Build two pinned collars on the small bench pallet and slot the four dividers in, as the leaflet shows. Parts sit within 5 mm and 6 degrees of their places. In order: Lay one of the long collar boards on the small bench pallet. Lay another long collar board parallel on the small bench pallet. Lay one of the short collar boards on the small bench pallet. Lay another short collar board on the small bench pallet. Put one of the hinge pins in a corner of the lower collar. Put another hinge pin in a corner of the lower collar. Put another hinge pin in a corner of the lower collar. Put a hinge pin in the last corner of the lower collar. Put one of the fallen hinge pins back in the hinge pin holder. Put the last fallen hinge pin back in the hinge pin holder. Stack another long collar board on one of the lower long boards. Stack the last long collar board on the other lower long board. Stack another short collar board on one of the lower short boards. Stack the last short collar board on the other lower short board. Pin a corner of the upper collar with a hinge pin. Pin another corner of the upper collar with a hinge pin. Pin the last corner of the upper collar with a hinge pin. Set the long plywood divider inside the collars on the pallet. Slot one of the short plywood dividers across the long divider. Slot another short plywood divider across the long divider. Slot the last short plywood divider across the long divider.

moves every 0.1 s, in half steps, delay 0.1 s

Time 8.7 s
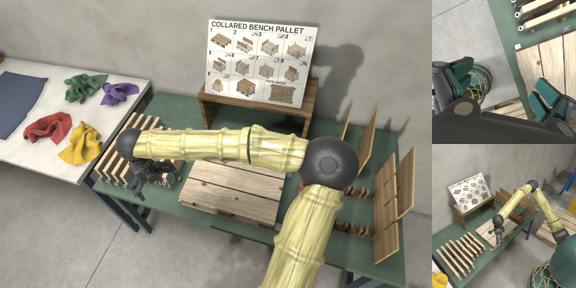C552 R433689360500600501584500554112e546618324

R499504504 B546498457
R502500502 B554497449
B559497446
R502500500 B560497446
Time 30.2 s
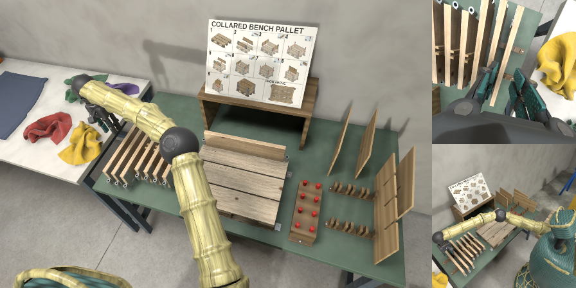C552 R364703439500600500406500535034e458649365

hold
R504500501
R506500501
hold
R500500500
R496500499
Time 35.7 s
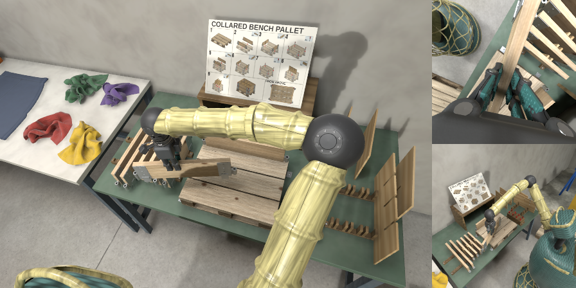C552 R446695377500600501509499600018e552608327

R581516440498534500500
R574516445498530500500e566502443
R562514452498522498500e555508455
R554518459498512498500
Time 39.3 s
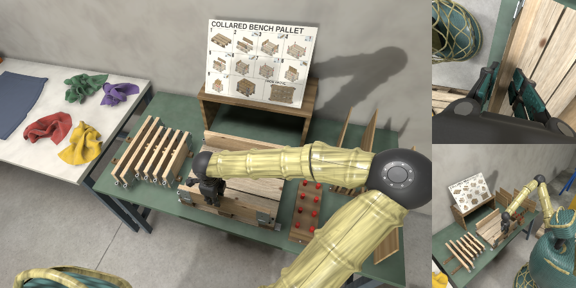C552 R476723359501600502534498594030e576617313

hold
R498486498e505502495
R498470500e507498487
R497448503500498500500e504490482
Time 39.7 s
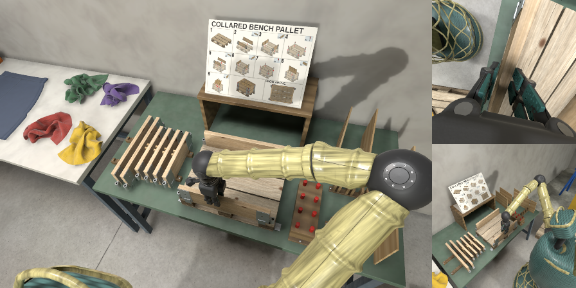C552 R476718359500600502533498594030e577617312

R490436508500494500504e498484483
R475448519500486500500e483484504
R458470532498476500500e464490531
R438490548498462500500e446496560
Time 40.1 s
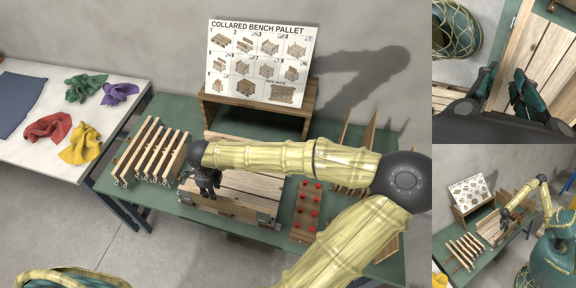C552 R470709364500600501520499598034e574614312

R425500559498454500500e436504576
R418504566500448500500e428510584
R415506569500446500500e426516582
R412506571500444500500e425522579
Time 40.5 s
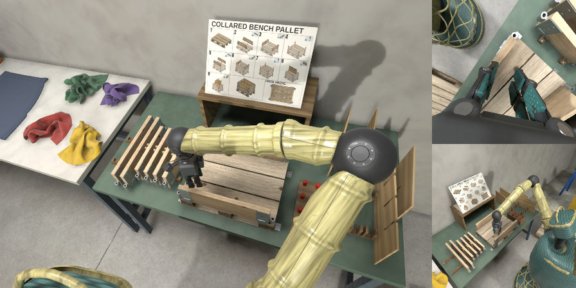C552 R454709376501600500487500599034e559616329

R409506570500444502500e421528579
R409506570500444502500e422530575
R410506570500444502500e421534568
R410506570502444502500e420536564
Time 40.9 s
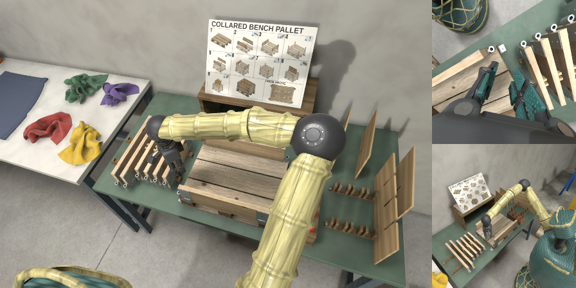C552 R433711393501600499443501582034e541622345

R410506570502444502500e421538560
R410506570502444500500e417540557
R412508571502446500500e414542553
R415508569502450502500e416542545
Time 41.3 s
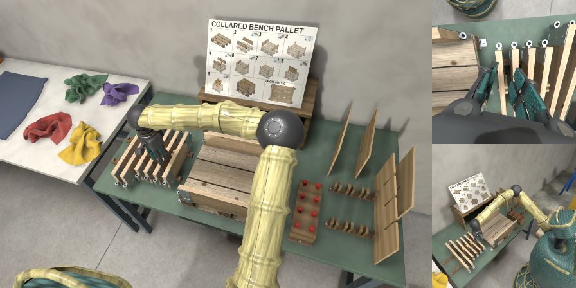C552 R416712406501600499418501557034e523631358

R418506566502456502500e417540539
R425504559502470500500e419532531
R435504553502482500500e429526523
R452504539e447518515
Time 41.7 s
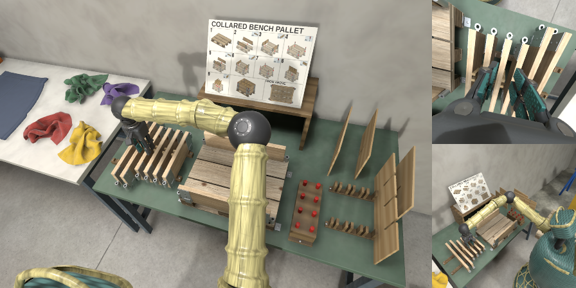C552 R398713419501600499406501535034e505638365

R470502526504498501500e465512509
R482500514e481506504
R490500508502500500500e489502502
R497500505
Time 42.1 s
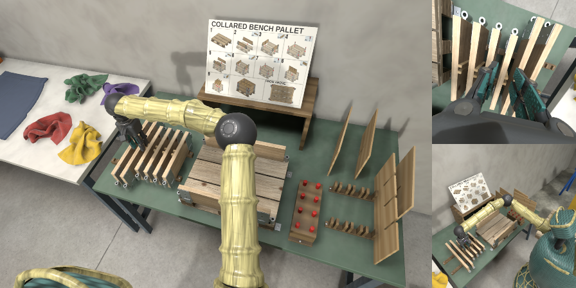C552 R395713422500600500406500534034e500640366

hold
R500500500
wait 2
R500512500500500500497
R500528498
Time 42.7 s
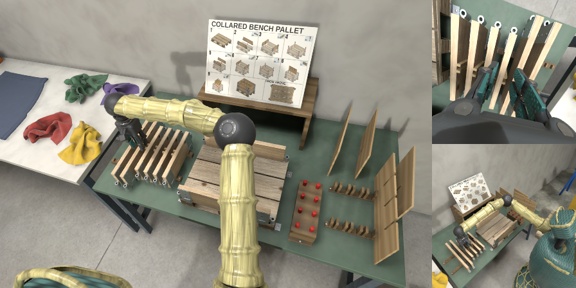C552 R394713423500600500406500534034e499640366

R500550498
R500564498e502528511
R498568498502498500500e501532513
R496560499e499530512
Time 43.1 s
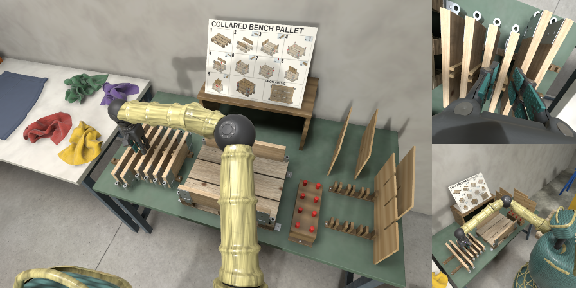C552 R395724422500600500406500534031e499645368

R498548498
R500540498
R500528500
R500512500
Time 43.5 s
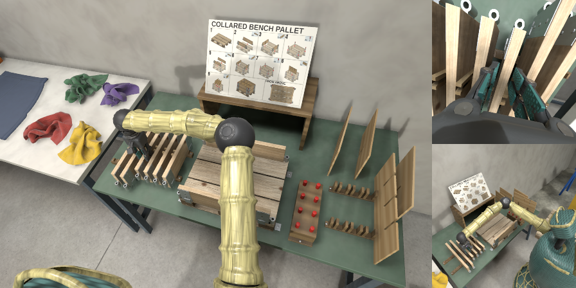C552 R394735422500600501406500534031e499649370

hold
R500500500
R500500500500500500469
hold
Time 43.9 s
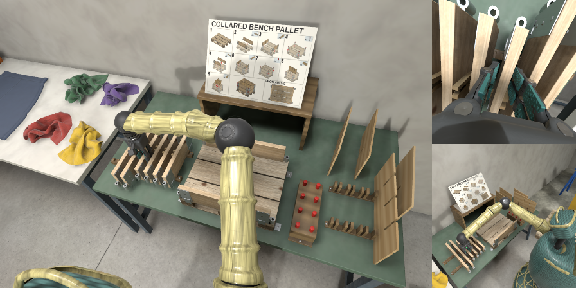C552 R394736422500600501406500534031e499649370

hold
hold
hold
hold
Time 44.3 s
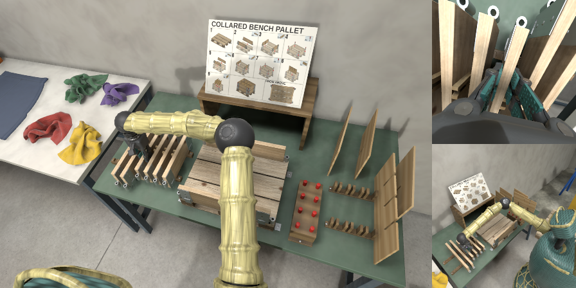C552 R394736422500600501406500534018e499649370

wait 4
R500486502
R500468502
R500442500e504476491
R500418498e505468487
R502408500e504462484
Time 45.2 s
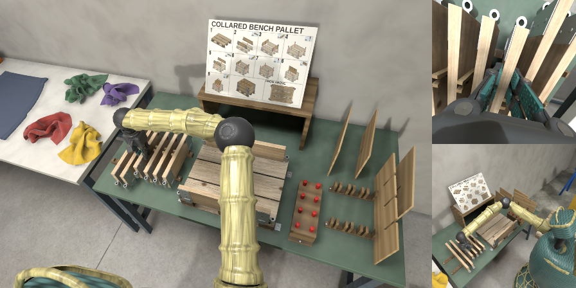C552 R394727422500600500406500534018e500645368

R500406500e500458484
R502408500500504500500e498458483
R504408499500510500500e500458482
R513420499502524498500
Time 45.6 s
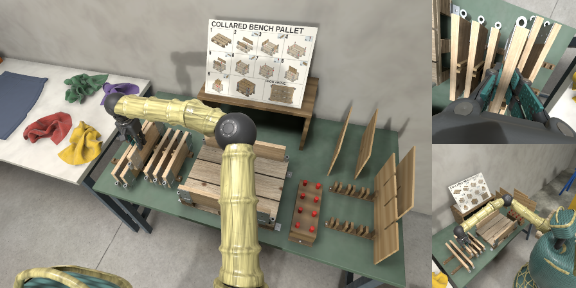C552 R395708422500600500407500536018e500637364

R521434499502540498500
R530446496500556500500
R537452498500570500500e522458474
R542454497502578500500e525456471
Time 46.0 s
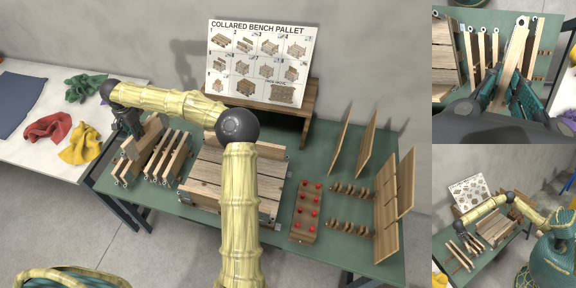C552 R400695422500600500424500565018e503627359

R542458497502580498500e524454468
R542466495502582498500e522454468
R542480495500582498500
R544490496500582498500
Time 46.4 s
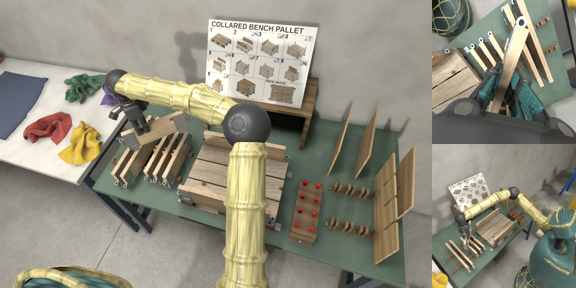C552 R409687421500600501475499597018e509618353

R544494497500582500500e517464471
R542496495500582498500e517468471
R544496497500582498500
R544496496500582498500
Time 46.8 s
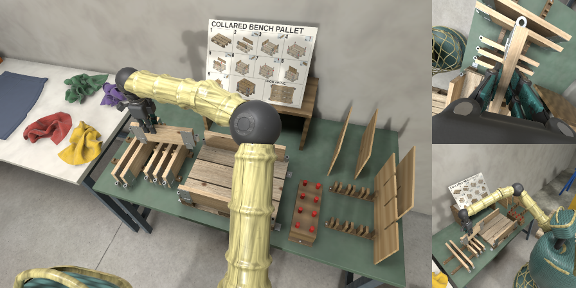C552 R418687421500600500536500593018e512610346

R542494495500582498500e507464467
R542496495500582498500
R542498497500582498500
R542496495500582498500e497466467
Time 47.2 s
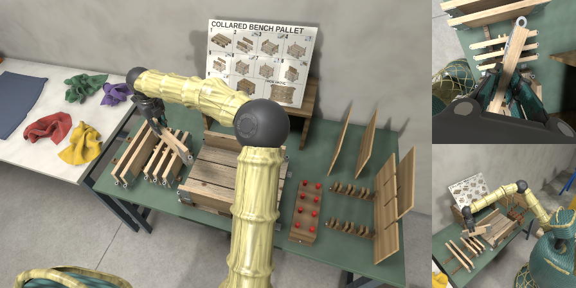C552 R428687420500600501584500554018e514602338

R542496495498580500500e499468469
R542498497498576500500e494470470
R538498496498570500500e490472471
R534496495500560498500e492476474
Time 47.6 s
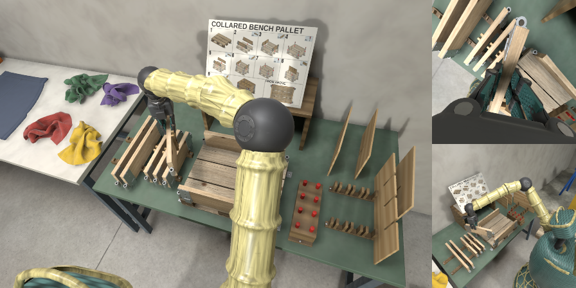C552 R438687419500600501600500492018e513595332

R531494497500546498500
R535498498500530500500
R536506496498516500500
R530530494
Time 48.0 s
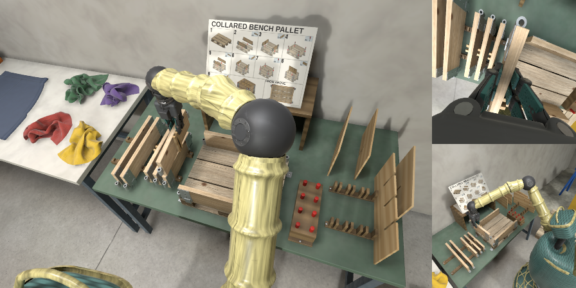C552 R444687419500600501595500468018e514592327

R519558498498502500500
R508582500e506524528
R502592498e503530533
R500588498e497528532
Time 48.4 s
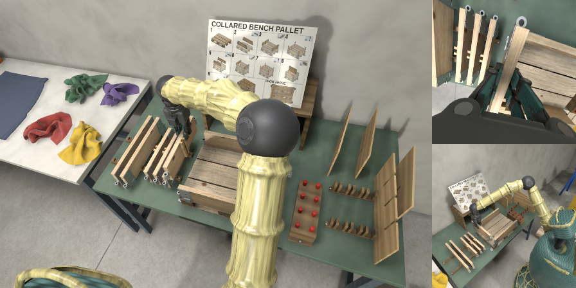C552 R448701419501600501594500466018e515596332

R498578498e493526531
R498558498
R500540498
R500520498498500502500
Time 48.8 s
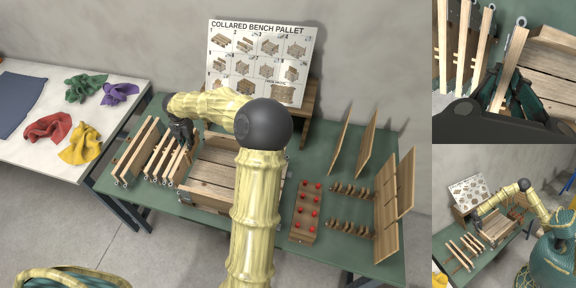C552 R448718418501600501594500467018e513600337

R500510498
hold
hold
R498496500
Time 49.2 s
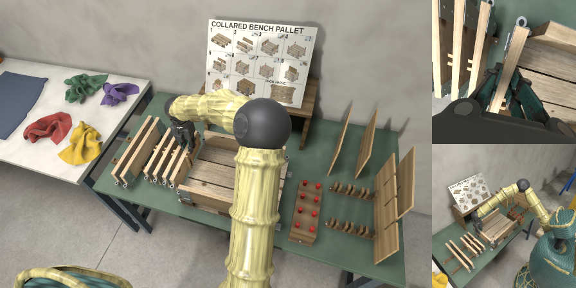C552 R448719418500600500594500467018e514601338

hold
hold
hold
R510498494
R519500490
